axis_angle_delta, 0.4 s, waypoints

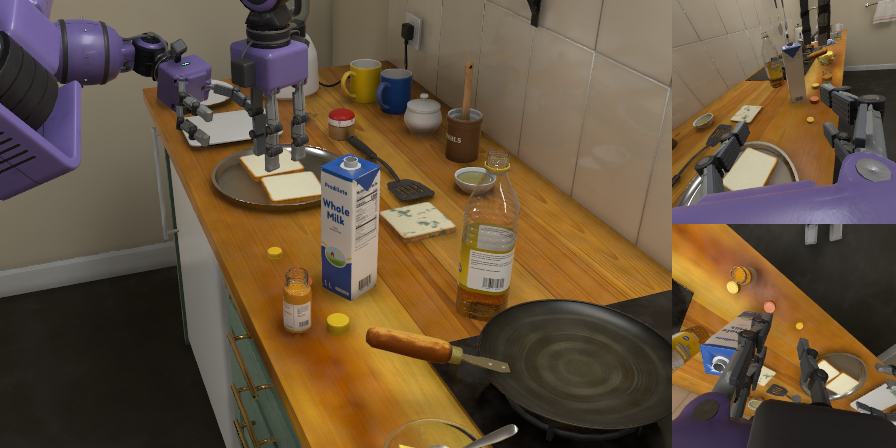R 426 -353 247, -1 0 -100, 33 94 0, 45. L 617 -158 191, -30 -91 -27, -95 31 0, 104. Camera -584 -923 763, 79 36 -49, 42 -91 0

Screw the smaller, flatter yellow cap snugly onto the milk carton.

right position: 3.2 1.6 -7.5; rotation: 0.01 -0.01 1.00 40.0
left position: 0.0 0.1 0.2; rotation: 0.25 -0.88 0.39 0.4
